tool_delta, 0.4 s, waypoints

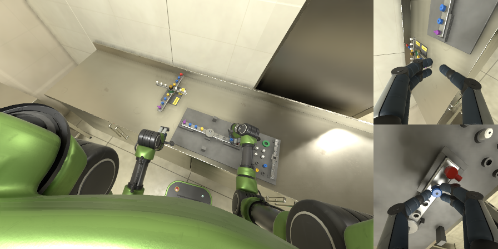R 307 871 357, 2 100 -7, 29 -7 -95, 16, tips 0 -17 143, 12 17 145, -12 16 145. L -125 729 340, 19 64 74, -16 77 -62, 13, tips 0 16 145, 12 -14 146, -12 -14 146. Base. Camera 941, 0 88 47, 100 0 0

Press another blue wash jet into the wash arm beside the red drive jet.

R527542480500501500499t500501500i500501501m500501501 L500500501500500500501t500500500i500500500m500500500 B500500501
